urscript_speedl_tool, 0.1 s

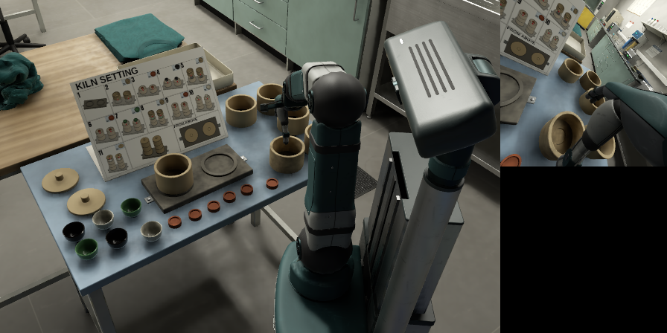R 92 858 1141, 0 100 0, -10 0 99, 96, tips 15 -19 119, 21 113 120, 4 113 121. Base. Camera 1006, 0 66 75, 100 0 0

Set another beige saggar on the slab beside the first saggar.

speedl(in_tool([-0.027, 0.011, 0.093, 0.01, 0.00, 0.13]), a=5)
rq_move(0)
set_thumb([0.000, 0.000, 0.000])
set_index([0.000, 0.000, 0.000])
set_middle([0.000, 0.000, 0.000])
set_base([0.000, 0.000, 0.00])
